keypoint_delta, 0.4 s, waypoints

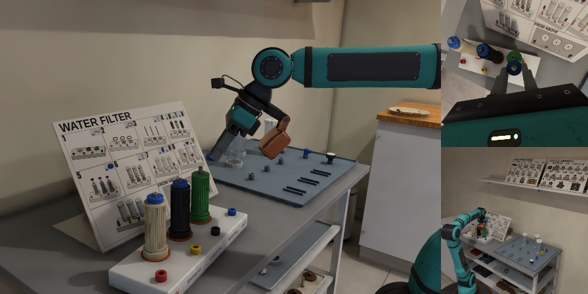R 1 258 827, -51 86 0, 0 0 100, 29. Camera 461, 1 28 96, 100 -4 0

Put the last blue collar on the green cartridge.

R479509500500501504500501495
